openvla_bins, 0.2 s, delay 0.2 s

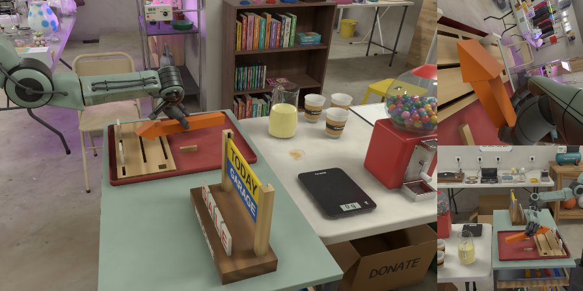R -129 -82 1195, 41 59 70, -58 -43 70, 30, tips 21 30 149, 28 79 150, 5 79 150, -16 73 146. Base. Camera 650, 1 -85 -52

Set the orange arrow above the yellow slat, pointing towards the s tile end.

141 122 95 129 154 141 35 128 128 128 128 128 128 128 128 128 128 128 128 128 128 128
